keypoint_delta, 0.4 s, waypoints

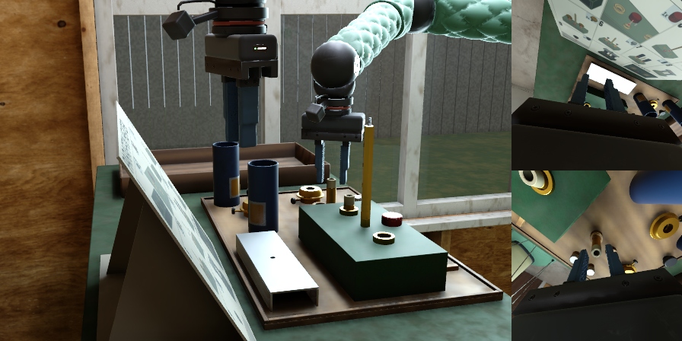R 142 287 1084, 0 100 0, -96 0 28, 32. L -20 136 721, 0 100 0, -44 0 90, 29. Camera 388, 0 24 97, 100 1 0

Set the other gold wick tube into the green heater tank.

R500509501 L500500500
